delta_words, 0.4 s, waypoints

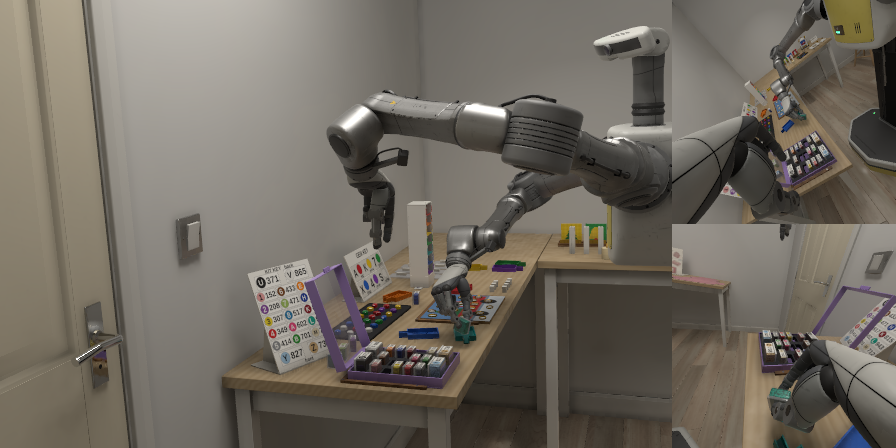R 274 544 1801, 20 91 -37, -78 -8 -62, 6, tips 16 34 134, 17 65 136, 7 49 68, -11 46 61. L 74 262 1441, -1 100 1, -30 0 -95, 29, tips 14 -20 134, 17 -82 136, 7 -47 80, -11 -43 71. Base. Camera 609, -1 16 99, 100 6 0

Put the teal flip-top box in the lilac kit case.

R right 19 up 4 away 8 tipaway 7 ccw 23 tipleft 14 close 6t501513496i502488496m500500500r500499501 L right 0 tipaway 0 open 1m500500500r500500500 B500500500
